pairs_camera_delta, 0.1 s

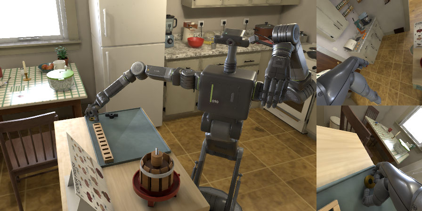R -458 102 1935, -2 89 46, -82 -28 49, 27, tips 16 18 106, 16 76 107, 6 44 74, -10 40 66, -21 39 59. L 378 -31 966, -3 89 46, 40 -41 82, 96, tips 15 12 123, 21 -106 124, 4 -106 125, -13 -107 122, -28 -104 102. Base. Camera 999, 3 -89 -46

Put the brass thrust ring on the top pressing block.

R: position x=-2 y=+1 z=+1 rotation rx=+0.0 ry=+0.1 rz=-0.1 grip=-6 thumb thumb_x=+0 thumb_y=+4 thumb_z=+0 index index_x=+0 index_y=-5 index_z=+0 middle middle_x=+0 middle_y=+0 middle_z=+0 ring ring_x=+0 ring_y=+0 ring_z=+0 little little_x=+0 little_y=+0 little_z=+0 | L: position x=+0 y=+0 z=+0 | base forward=+0 left=+0 turn_left=+0.0
